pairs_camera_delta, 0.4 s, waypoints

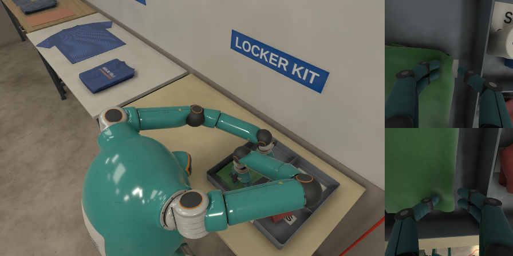R 219 269 1149, 10 69 71, 64 50 -58, 34, tips 0 -27 146, 12 24 146, -12 24 146. L 357 189 1218, 26 63 73, 62 47 -63, 33, tips 0 25 145, 12 -24 146, -12 -25 147. Base. Camera 1856, -3 -70 -72

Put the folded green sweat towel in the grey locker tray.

R: position x=-6 y=-44 z=-38 grip=-3 thumb thumb_x=+0 thumb_y=+2 thumb_z=-1 index index_x=+0 index_y=-1 index_z=+0 middle middle_x=+0 middle_y=-1 middle_z=+0 | L: position x=-6 y=-44 z=-37 rotation rx=-0.4 ry=-0.4 rz=+0.4 grip=-2 thumb thumb_x=+0 thumb_y=-2 thumb_z=+0 index index_x=+0 index_y=+1 index_z=+0 middle middle_x=+0 middle_y=+1 middle_z=+0
